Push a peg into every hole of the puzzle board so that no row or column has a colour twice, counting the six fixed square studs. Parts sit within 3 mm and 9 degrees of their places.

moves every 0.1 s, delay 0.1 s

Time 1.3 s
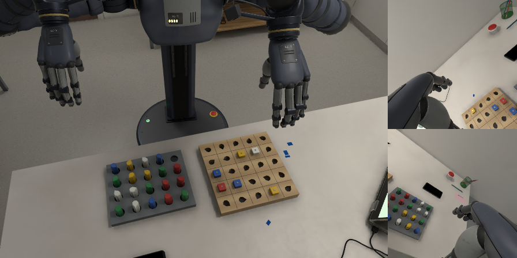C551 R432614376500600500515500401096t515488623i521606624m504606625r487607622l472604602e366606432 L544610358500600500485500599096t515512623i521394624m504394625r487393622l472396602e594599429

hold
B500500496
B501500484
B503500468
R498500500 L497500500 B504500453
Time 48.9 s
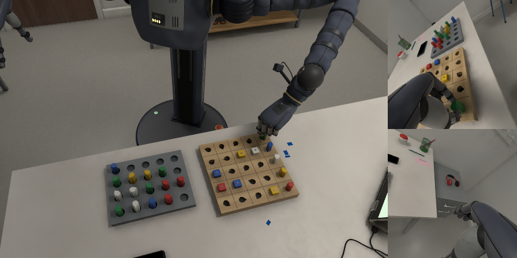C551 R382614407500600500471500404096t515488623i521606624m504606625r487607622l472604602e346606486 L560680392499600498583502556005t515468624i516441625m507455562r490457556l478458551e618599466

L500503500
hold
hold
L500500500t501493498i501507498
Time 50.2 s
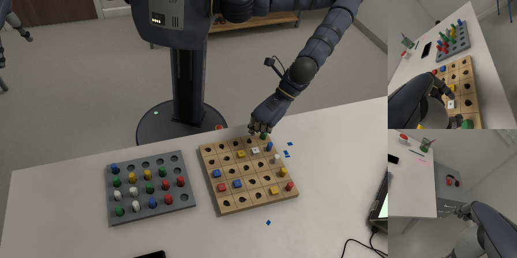C551 R382614407500600500471500404096t515488623i521606624m504606625r487607622l472604602e346606486 L551672388500600500579500561019t515477624i515430626m507456567r490460560l478460554e618598462

L452500480500495500500m500500502r500500502
L452499480500494500500m500500502r500500502l501500504
L451499480500494501500m500500502r500500502
L452500480500494501500r500500502
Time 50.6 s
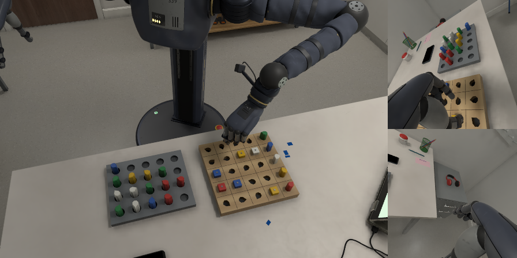C551 R382614407500600500471500404096t515488623i521606624m504606625r487607622l472604602e346606486 L527671378500600500574500567019t515477624i515429626m507457573r490460564l479461559e612610435

L452500480500494500500m500499502r500500502e473521449
L452500480499495500500e467517450
L452499480499495500500
L452500481500495500500
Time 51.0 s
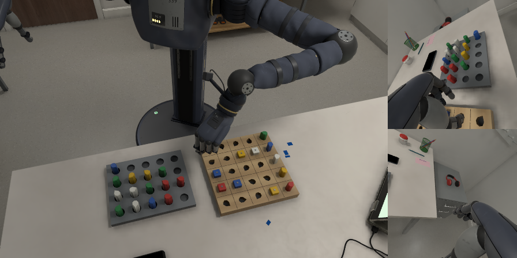C551 R382614407500600500471500404096t515488623i521606624m504606625r487607622l472604602e346606486 L506671369500600500568500573020t515477624i515429626m507456574r490460566l479461560e599619414

L452500481500495500500
L453502481499494500500
L458505483499494500500
L465508486499495500500
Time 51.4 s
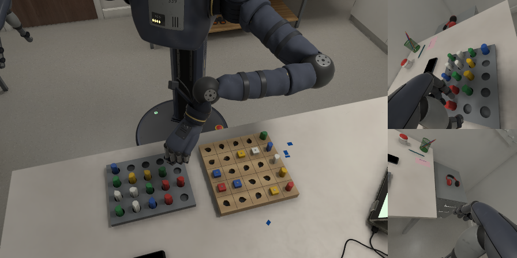C551 R382614407500600500471500404096t515488623i521606624m504606625r487607622l472604602e346606486 L486673360500600501562499579020t515477624i515429626m507456574r490460566l479461560e580625398

L476512490500496500500
L487514495
L496509498499499500500
L500503500
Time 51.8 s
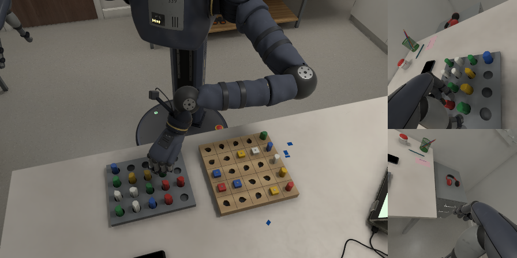C551 R382614407500600500471500404096t515488623i521606624m504606625r487607622l472604602e346606486 L479677358501600501559499581020t515477624i515429626m507456574r490460566l479461560e573628395

hold
L500500500
L500501500t500496500i500505500
L500505500500500501500t500495500i500506500
L499510500500499501500t500495500i500506500
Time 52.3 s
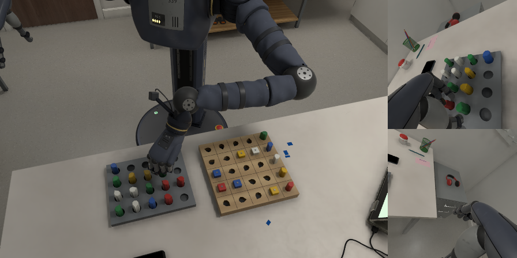C551 R382614407500600500471500404096t515488623i521606624m504606625r487607622l472604602e346606486 L479678357500600500559500581017t515476624i515431626m507456574r490460566l479461560e573629395

L499511500t500496500i500507500
L500509501t500496500i501506500
L500505500t500496500i501507500
L500502500t500496500i501507500
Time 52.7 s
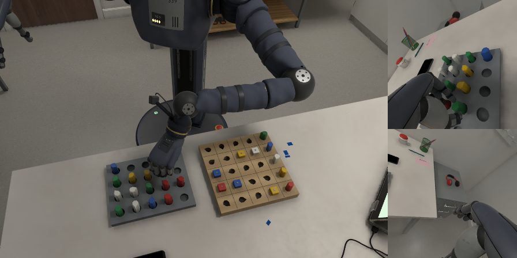C551 R382614407500600500471500404096t515488623i521606624m504606625r487607622l472604602e346606486 L479682358500600500558500582008t515471624i515438626m507456574r490460566l479461560e572631395

Lt500499500i500503499
Lt501494498i501507497m500500499r500500499l500500499
Lt501488496i502511495m500500497r500500497l500500497
L501498500t501484495i502514495
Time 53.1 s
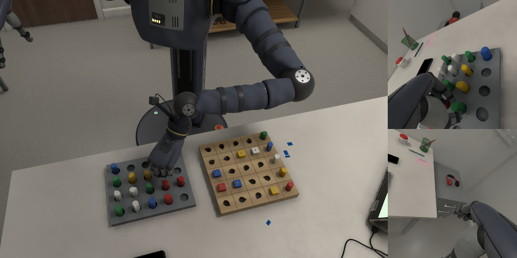C551 R382614407500600500471500404096t515488623i521606624m504606625r487607622l472604602e346606486 L479682358500600500558500582006t515470625i516441626m507456574r490460565l479461560e572631395

L501488500500501500500m500500497r500500497l501500497e501491498
L502477500500502500500m500500497r500500497l501499498e505485498
L509470500500504500500t502486496m500500497l501499498
L520468499500505500500m500500497r500500497l500500498
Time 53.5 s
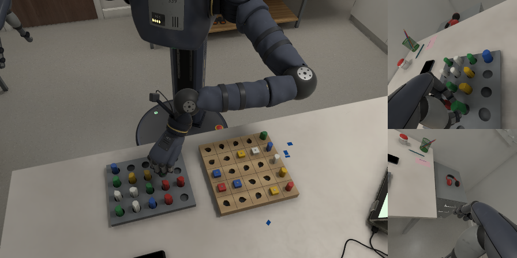C551 R382614407500600500471500404096t515488623i521606624m504606625r487607622l472604602e346606486 L479677357500600500559500581004t515469624i516442625m507456570r490460561l479460556e573628395

L535476498500505500500
L546487498500506500500m500500497r500499497l500500498
L551495497501506500500
L552499497501506500500m500500497l500499498
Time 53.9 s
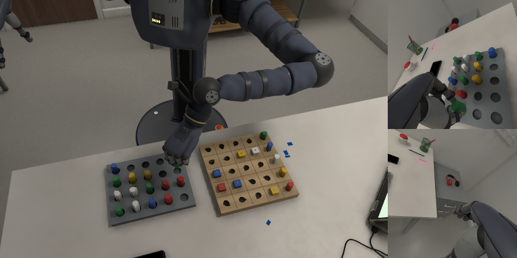C551 R382614407500600500471500404096t515488623i521606624m504606625r487607622l472604602e346606486 L493667357500600500565501576005t515469624i516442625m507456567r490460558l479460554e586621402

L551500497500506500500
L551500497500505500500m500500497r499499499
L552500497500505500500
L552501497500506500500m500499498r500499499l500499499
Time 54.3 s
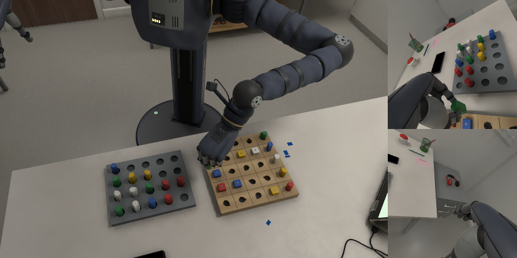C551 R382614407500600500471500404096t515488623i521606624m504606625r487607622l472604602e346606486 L518667356500600500572500569005t515469624i516442625m507456564r490459557l478459552e604616419

L551500497500506500500
L551501497500506500500
L551502498500506500500r500499500
L550503498500505500500
